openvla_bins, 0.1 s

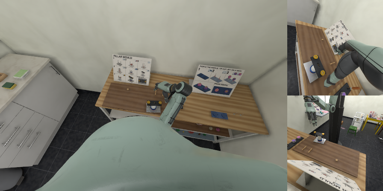R 137 -7 825, -2 48 88, -55 -74 40, 115, tips 19 -13 147, 31 124 150, 8 126 150, -14 48 79. Camera 979, 0 -52 -86

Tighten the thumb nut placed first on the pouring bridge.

done
